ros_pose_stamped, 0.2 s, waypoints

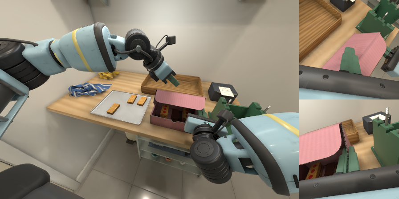R 559 -92 110, 98 -4 -18, -5 -100 -4, 1. L 600 27 197, 36 -61 -71, -86 -50 -1, 0. Base. Head 17 39. Camera 225 25 403, 74 22 -63, 29 -96 0
right_pose: {position: {x: 0.5586, y: -0.0919, z: 0.1096}, orientation: {x: 0.767, y: -0.032, z: 0.641, w: 0.001}}
right_gripper: {position: 0.0013}
left_pose: {position: {x: 0.6002, y: 0.0266, z: 0.1971}, orientation: {x: 0.800, y: -0.462, z: 0.335, w: 0.187}}
left_gripper: {position: 0.0000}
base: {forward: 0.0000, left: 0.0000, turn_left: 0.000}
head: {pan: 0.294, tilt: 0.686}

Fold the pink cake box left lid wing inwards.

right_pose: {position: {x: 0.5589, y: -0.0919, z: 0.1093}, orientation: {x: 0.767, y: -0.032, z: 0.641, w: 0.001}}
right_gripper: {position: 0.0001}
left_pose: {position: {x: 0.6088, y: 0.0188, z: 0.1852}, orientation: {x: 0.764, y: -0.525, z: 0.312, w: 0.209}}
left_gripper: {position: 0.0004}
